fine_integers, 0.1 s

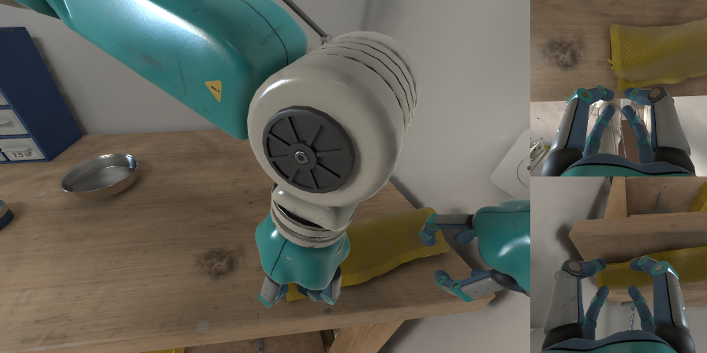R 366 -192 75, 45 7 -89, 47 83 30, 48, tips 0 -31 123, 30 0 123, 0 30 123, -30 0 123. L 311 8 66, 16 5 -99, 84 -53 11, 24, tips 0 21 122, 18 0 121, 0 -16 121, -17 0 121. Base. Camera 162 14 318, 80 14 -59, 17 -99 0
36574,-19224,7458,7564,25899,2796,4766,0,-3146,12306,2996,0,12318,0,2960,12287,-3005,0,12317,31098,815,6589,27024,15047,2579,2360,0,2051,12191,1758,0,12091,0,-1649,12089,-1678,0,12086,0,0,0

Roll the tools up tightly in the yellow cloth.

35732,-18976,11165,7405,25343,3112,6016,0,-3669,12266,3670,0,12303,0,3701,12251,-3692,0,12305,29932,5269,9564,27196,15135,1943,5960,0,3696,12357,3605,0,12330,0,-3659,12345,-3687,0,12335,-1,0,-1
